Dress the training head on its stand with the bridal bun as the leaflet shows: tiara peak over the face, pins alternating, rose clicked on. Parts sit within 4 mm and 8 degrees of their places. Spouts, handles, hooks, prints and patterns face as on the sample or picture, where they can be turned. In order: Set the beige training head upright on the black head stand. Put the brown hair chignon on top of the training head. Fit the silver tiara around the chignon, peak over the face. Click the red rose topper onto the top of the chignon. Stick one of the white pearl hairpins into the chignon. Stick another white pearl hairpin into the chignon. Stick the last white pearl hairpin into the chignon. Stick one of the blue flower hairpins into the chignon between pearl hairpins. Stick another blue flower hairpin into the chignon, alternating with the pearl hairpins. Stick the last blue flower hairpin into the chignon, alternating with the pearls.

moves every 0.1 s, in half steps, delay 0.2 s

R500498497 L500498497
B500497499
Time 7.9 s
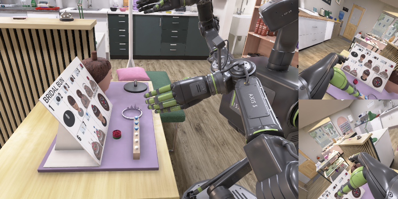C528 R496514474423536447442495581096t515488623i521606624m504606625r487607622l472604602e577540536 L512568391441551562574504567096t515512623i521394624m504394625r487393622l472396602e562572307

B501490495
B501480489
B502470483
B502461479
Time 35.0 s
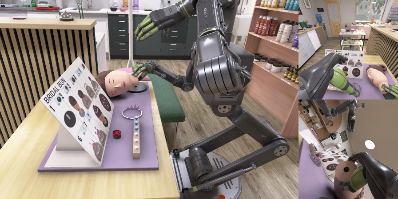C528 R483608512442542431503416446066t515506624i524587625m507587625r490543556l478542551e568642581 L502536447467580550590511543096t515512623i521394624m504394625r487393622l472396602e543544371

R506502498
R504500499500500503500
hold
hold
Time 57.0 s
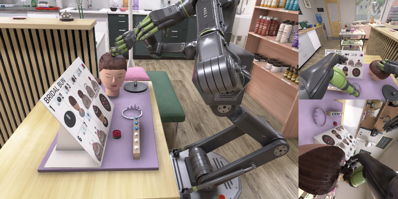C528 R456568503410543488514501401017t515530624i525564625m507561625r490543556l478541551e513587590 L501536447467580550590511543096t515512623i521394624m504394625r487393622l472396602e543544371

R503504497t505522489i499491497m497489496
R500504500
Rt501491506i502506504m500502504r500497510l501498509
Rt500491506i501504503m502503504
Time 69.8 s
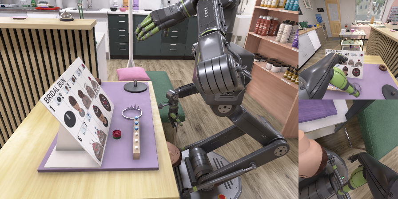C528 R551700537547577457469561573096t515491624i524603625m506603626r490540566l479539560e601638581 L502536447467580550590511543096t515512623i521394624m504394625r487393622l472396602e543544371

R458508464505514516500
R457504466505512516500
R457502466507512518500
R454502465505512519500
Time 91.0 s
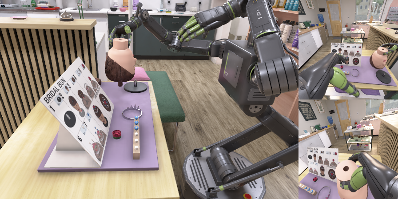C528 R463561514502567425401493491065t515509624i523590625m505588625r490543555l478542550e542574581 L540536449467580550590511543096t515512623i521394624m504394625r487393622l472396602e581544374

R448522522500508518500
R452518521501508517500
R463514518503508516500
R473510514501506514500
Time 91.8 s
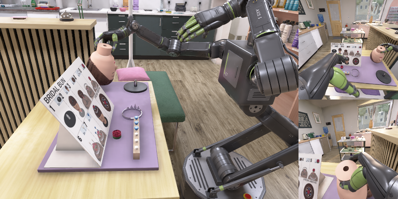C528 R441570522480566427404473501065t516509624i523590625m505588625r490543555l478542550e540580576 L540536449467580550590511543096t515512623i521394624m504394625r487393622l472396602e581544374

R503494500500500503500
R504494502e504496507
hold
hold
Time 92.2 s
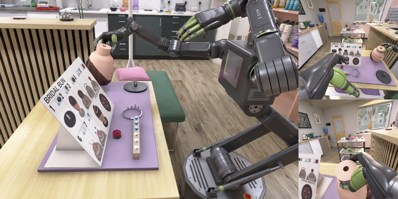C528 R441571522479565427404471501065t515509624i523590625m506588625r490543555l478542550e540580576 L540536449467580550590511543096t515512623i521394624m504394625r487393622l472396602e581544374

hold
R503496500
R503500500
R503502500
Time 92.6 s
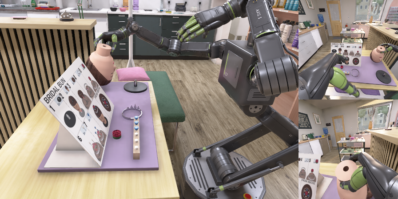C528 R441571522479565427404471502065t515508624i523590625m506588625r490543555l478542550e540579577 L540536449467580550590511543096t515512623i521394624m504394625r487393622l472396602e581544374

R504500502
R504500502
R504502502
R503502500
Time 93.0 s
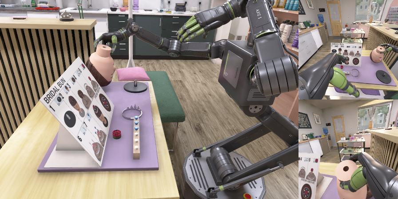C528 R441572522479565427404471501065t515509624i523590625m506588625r490543555l478542550e540580577 L540536449467580550590511543096t515512623i521394624m504394625r487393622l472396602e581544374

R503502500
R503494500
hold
hold
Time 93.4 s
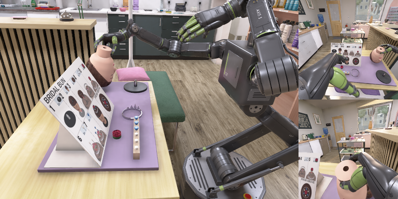C528 R441573522479565427404471502065t516509624i523590625m506588625r490543555l478542550e541581577 L540536449467580550590511543096t515512623i521394624m504394625r487393622l472396602e581544374

hold
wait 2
R506494498501498504500
R509496495505496506500t501542490
R518498490508492509500
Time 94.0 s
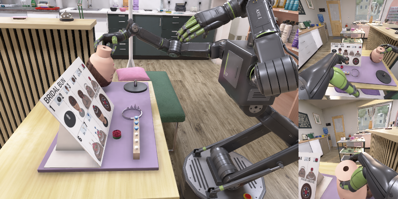C528 R441573522479565427404471502065t516508624i523590625m506588625r490543555l478542550e541581577 L540536449467580550590511543096t515512623i521394624m504394625r487393622l472396602e581544374

R524500485510488512500
R526502481514486514500
R528504477517484515500
R529506476517484515500
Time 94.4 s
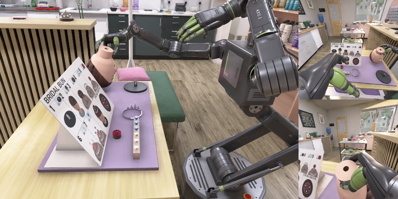C528 R444574520479568430406466495065t515508624i523590625m506588625r490543555l478542550e541583579 L540536449467580550590511543096t515512623i521394624m504394625r487393622l472396602e581544374

R528508477517486515500
R529508479517486515500
R528510480517486515500
R526512478519486513500
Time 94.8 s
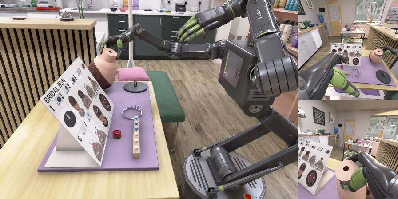C528 R450577515480575437411459479065t515508624i523590625m506588625r490543555l478542550e542584580 L540536449467580550590511543096t515512623i521394624m504394625r487393622l472396602e581544374

R526512478519486513500
R526516478519486513500
R525516480517488512500
R526518481517488512500
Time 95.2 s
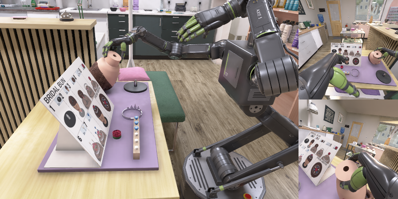C528 R455580511479581445418454465065t515508624i523590625m506588625r490543555l478542550e543586581 L540536449467580550590511543096t515512623i521394624m504394625r487393622l472396602e581544374

R526520484520488512500
R526520484520488512500
R526520484519488513500
R524520485519488513500
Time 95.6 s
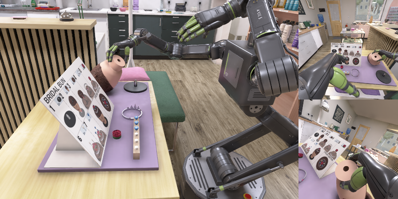C528 R461584507476586455426454451065t516508624i524590625m506588625r490543555l478542550e544587582 L540536449467580550590511543096t515512623i521394624m504394625r487393622l472396602e581544374

R525518483519488513500
R525516483520488515500
R525514483520488515500
R526516484519488513500
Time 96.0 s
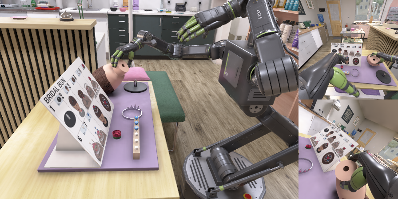C528 R466589503472589465435455438065t516508624i524590625m506588625r490543555l478542550e544588583 L540536449467580550590511543096t515512623i521394624m504394625r487393622l472396602e581544374

R526518484517488515500
R525522487518490516500e505500509
R525522490518490516500
R525522493515490516500
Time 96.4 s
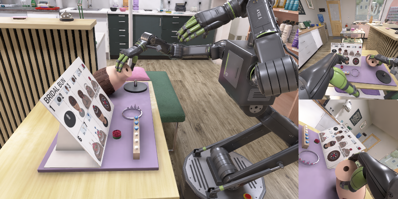C528 R471593500465590475446458427065t515509624i524590625m506588625r490543555l478542550e545589583 L540536449467580550590511543096t515512623i521394624m504394625r487393622l472396602e581544374

R525524493515490516500
R526526494517490517500
R525524495517490517500
R524526498514490517500
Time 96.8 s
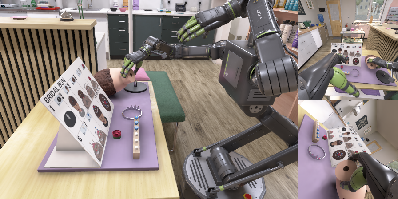C528 R476598498455588483457462418065t515509624i524590625m507588625r490543555l478542550e546590585 L540536449467580550590511543096t515512623i521394624m504394625r487393622l472396602e581545374

R524526501512490518500
R523524502512490518500
R518520503511492517500
R513516503509494514500
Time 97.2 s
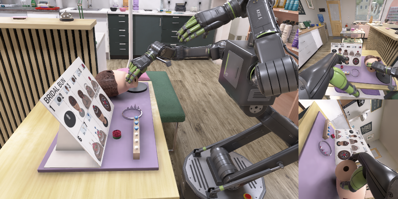C528 R481604497445583488468467411065t515509624i524590625m507588625r490543555l478542550e549592588 L540536449467580550590511543096t515512623i521394624m504394625r487393622l472396602e581545374

R508510501506496508500
R503504503
Rt504542490i498477499m499477495
R500498503
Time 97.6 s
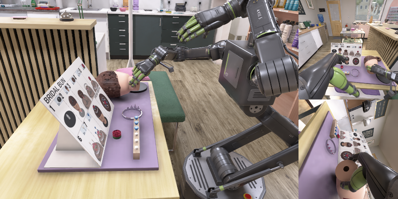C528 R484608497438578491476470408065t514509624i524590625m507588625r490543555l478542550e550594590 L540536449467580550590511543096t515512623i521394624m504394625r487393622l472396602e581545374

hold
hold
R503500503500500503500
R505502503501500504500
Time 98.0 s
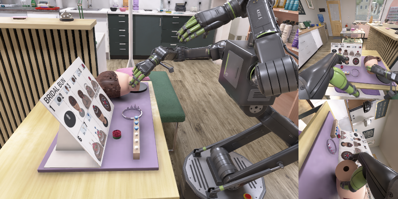C528 R484608497438578491477470407065t514509624i525590626m506588625r490543555l478542550e551594590 L540536449467580550590511543096t515512623i521394624m504394625r487393622l472396602e581545374

R507508505501498507500
R509512505502496509500
R511514507502496512500t505542490
R511516507503496513500
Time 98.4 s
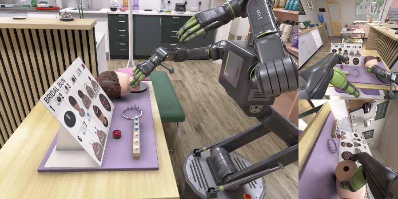C528 R484609497436576490479470407065t515509624i525590626m506588625r490543555l478542550e552595591 L540536449467580550590511543096t515512623i521394624m504394625r487393622l472396602e581545374

R512516505504496515500
R511518504504496515500
R511518504504496515500
R511518504504498515500
